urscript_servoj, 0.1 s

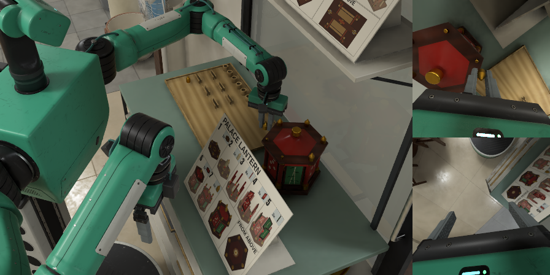R joints 101 46 -65 115 -67 115 -104, 456 -208 1308, 0 0 -100, 0 100 0, 110. L joints 85 64 -86 105 87 -89 121, 559 377 1056, 0 0 -100, -99 16 0, 17. Torso joints 727. Base. Camera 733 -708 2064, -23 68 -70, 95 31 -2
servoj([1.7680, 0.8043, -1.1411, 2.0118, -1.1731, 2.0128, -1.8138]) # right
rq_move(0) # right
servoj([1.4777, 1.1230, -1.5084, 1.8326, 1.5233, -1.5575, 2.1201]) # left
rq_move(217) # left
set_torso([0.727])
set_base([0.000, 0.000, 0.0000])

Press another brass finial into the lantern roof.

servoj([1.7627, 0.8079, -1.1427, 2.0182, -1.1768, 2.0077, -1.8138]) # right
servoj([1.4822, 0.9950, -1.5158, 1.7423, 1.5108, -1.5503, 2.1762]) # left
rq_move(255) # left
set_torso([0.731])
set_base([0.000, 0.000, 0.0001])
